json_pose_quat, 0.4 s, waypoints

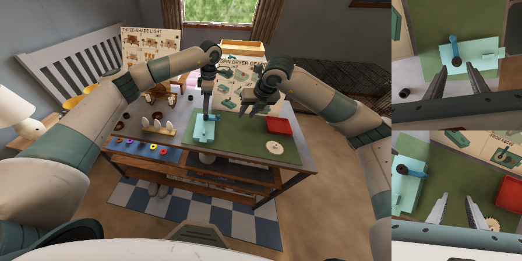R 630 -166 145, 33 5 -94, 13 -99 0, 42. L 676 25 129, 0 0 -100, -100 1 0, 48. Base. Camera 135 9 563, 66 9 -75, 13 -99 0
{"right": {"position": [0.630, -0.166, 0.145], "rotation": [0.013, -0.983, -0.065, -0.170], "gripper": 0.042}, "left": {"position": [0.676, 0.025, 0.129], "rotation": [0.001, 0.704, -0.710, -0.001], "gripper": 0.048}, "base": [0.000, 0.000, 0.000]}

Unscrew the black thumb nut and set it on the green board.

{"right": {"position": [0.630, -0.166, 0.144]}, "left": {"position": [0.675, 0.023, 0.074]}}
